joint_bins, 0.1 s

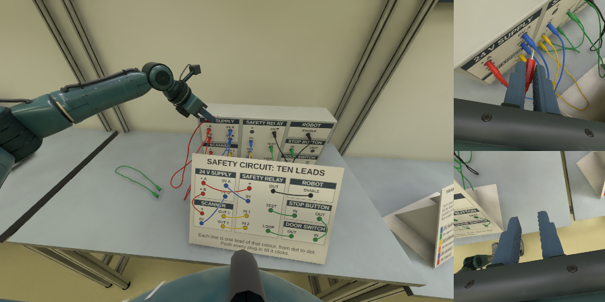R joints 96 102 -66 128 96 -92 27, 337 -417 361, 42 0 -91, 1 -100 1, 22. L joints 91 39 -84 83 95 -55 -10, 621 110 305, 42 -51 -75, -78 -62 -2, 11. Torso joints 495. Base. Head 5 40. Camera 114 8 582, 76 6 -64, 8 -100 0

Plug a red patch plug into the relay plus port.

128 128 128 128 128 128 128 52 136 111 122 122 111 120 169 0 128 128 128 128 128 128
